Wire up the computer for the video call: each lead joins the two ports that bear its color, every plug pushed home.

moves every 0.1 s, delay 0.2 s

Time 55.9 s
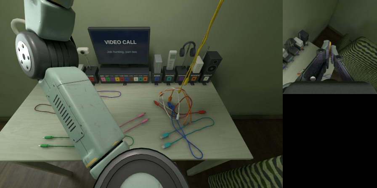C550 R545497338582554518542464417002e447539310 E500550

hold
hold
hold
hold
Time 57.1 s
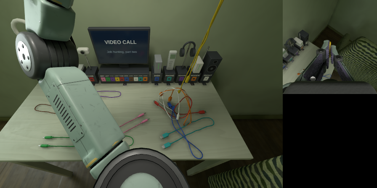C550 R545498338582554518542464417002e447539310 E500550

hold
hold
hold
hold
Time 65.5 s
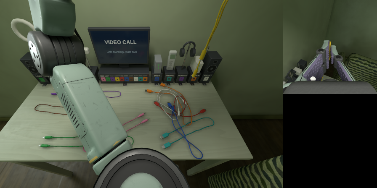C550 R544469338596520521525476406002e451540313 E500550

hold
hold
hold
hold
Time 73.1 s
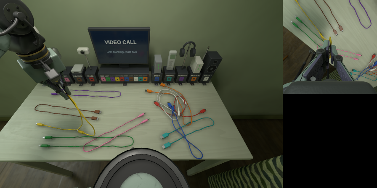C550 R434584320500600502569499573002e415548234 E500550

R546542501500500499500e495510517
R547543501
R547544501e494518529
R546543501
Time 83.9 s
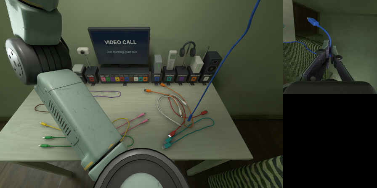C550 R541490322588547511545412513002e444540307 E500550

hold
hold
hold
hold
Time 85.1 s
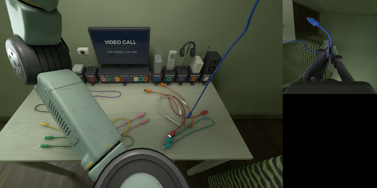C550 R541490322588547511545412513002e444540307 E500550

hold
hold
hold
hold
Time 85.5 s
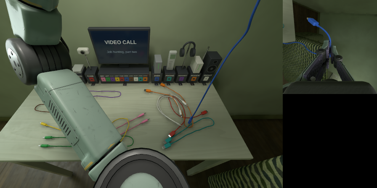C550 R541490322588547511545412513002e444540307 E500550

hold
hold
hold
hold
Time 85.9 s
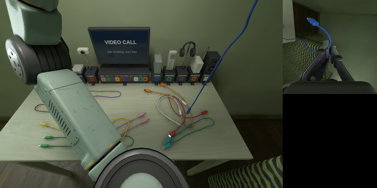C550 R541490322588547511545412513002e444540307 E500550

hold
hold
hold
hold
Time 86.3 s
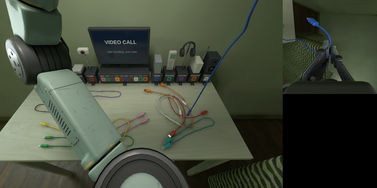C550 R541490322588547511545412513002e444540307 E500550

hold
hold
hold
hold
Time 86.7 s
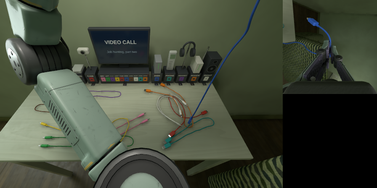C550 R541490322588547511545412513002e444540307 E500550

hold
R495503505496496500500
R490507512492490501500
R483512521487485502500
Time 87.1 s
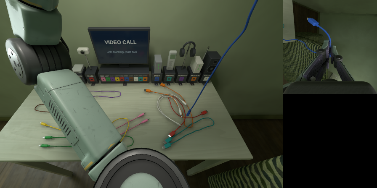C550 R541490322588547511545412513002e444540307 E500550

R479515527483480502500
R473519534477474502500
R468523539474470501500e482492473
R465525543473466500500
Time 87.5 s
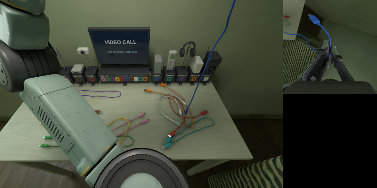C550 R533496332582552522540419543002e438540302 E500550

R466524543475465499500
R470522538479468499500e496495489
R475519531483472499500e498498495
R478520524487478501500e498497493
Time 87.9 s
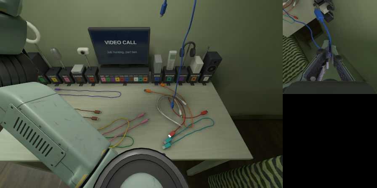C550 R519506350569563536509443582002e432537292 E500550

R479523516490484504500e497495490
R476532508492491509500e495499490
R471540503494496514500
R462545500494498516500
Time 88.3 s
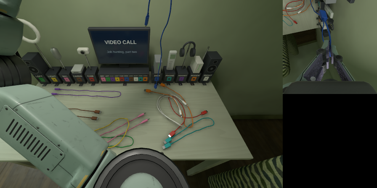C550 R509516359555572542485459590002e431536289 E500550

R456545498493498517500
R452546498492498517500e489507486
R453544499492499515500e490504484
R453544500492499514500e491502483
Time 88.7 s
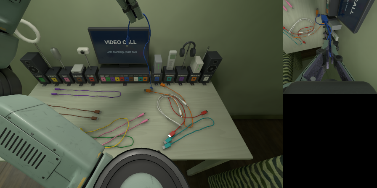C550 R493535359535586536490465593002e427539284 E500550

R451545500491499514500e492505486
R452544500490500512500e493509492
R451545500489500511500e493511494
R452544500489499509500e494511496
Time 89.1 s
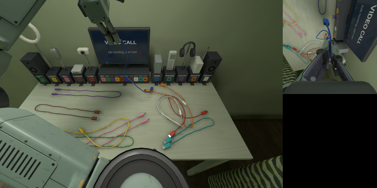C550 R472554359516596525495476597002e423542278 E500550

R451546500489499508500
R452545500490500507500e495509495
R450546500490500505500e495510495
R452544499493500503500e495505490
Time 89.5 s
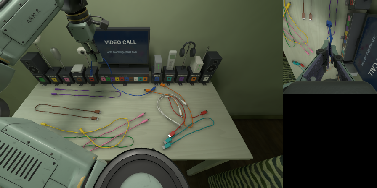C550 R451574359504600509497491600002e419547276 E500550

R451546499496500502500e493508487
R451545499e491516486
R451546499e491522489
R451547499
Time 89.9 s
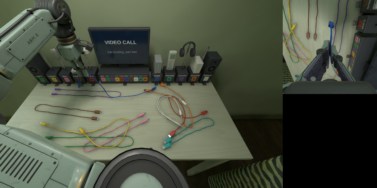C550 R430593358501600499497501600002e417551272 E500550

R451546499
R451546499
R454546499e496523499
R464547499e497523501
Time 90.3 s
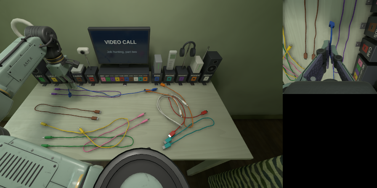C550 R409613358501600499497501600002e414562268 E500550

R475546500e498523502
R487536501e499517502
R496522501
R500509500
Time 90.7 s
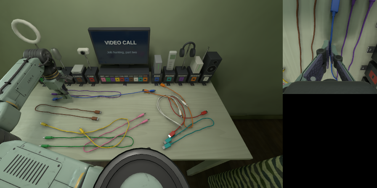C550 R395634357501600499497501600002e412573269 E500550

R501503500
hold
hold
R500499500500500500510
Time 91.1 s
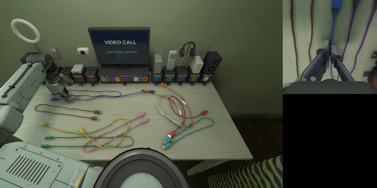C550 R395637357500600500497500600002e412575268 E500550

hold
R500500500
hold
R500499500
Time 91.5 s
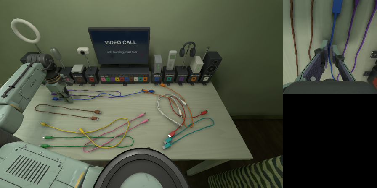C550 R395637357500600500497500600012e412575268 E500550

R500493500
R500484500500500500526
R499470501
R497457501e502478504
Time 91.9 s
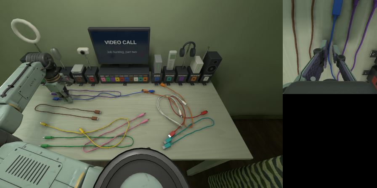C550 R395635357500600500497500600012e412575268 E500550

R491448501500501501500e504472506
R482451502500502502500e506473509
R468478503500502502500
R456507505500502502500
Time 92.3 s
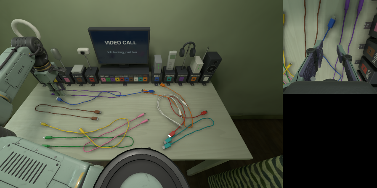C550 R392617357499600500498500600038e413566269 E500550

R454526504499502501500
R458528504499501502500
R469523503500501502500
R482515502
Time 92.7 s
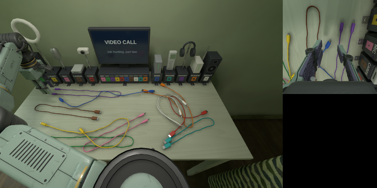C550 R374619359497600499501501600038e416566277 E500550

R491508500
hold
hold
hold
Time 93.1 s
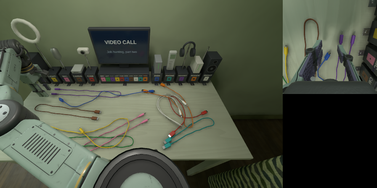C550 R368624360496600500502500600038e418570283 E500550

R506501499500503500486
R513501497500507500500e494497485
R523502495500516499500e492497477
R531504493500524498500e491500473
